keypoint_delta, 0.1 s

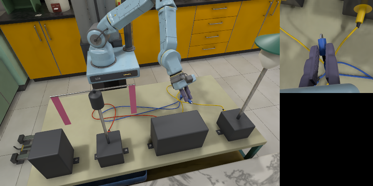R 193 549 551, 40 72 -57, -82 0 -57, 12. Base. Camera 631, -2 68 73, 100 3 0

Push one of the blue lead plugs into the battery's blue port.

R469499481468500478485499497
